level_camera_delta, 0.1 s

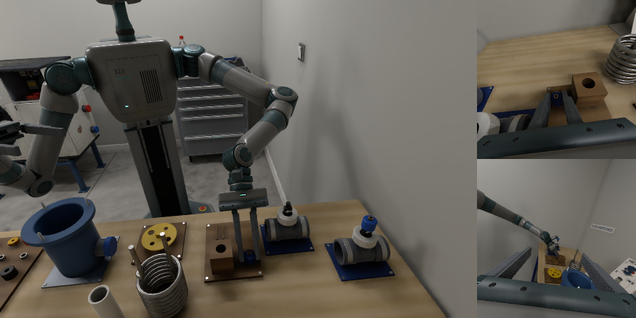R -534 276 572, 99 7 -14, -13 -14 -98, 128. L 3 541 401, 8 68 -73, -99 0 -11, 29. Base. Camera 568, -2 53 85, 100 5 0

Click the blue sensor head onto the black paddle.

R500500500 L500489500500500500471 B500500500
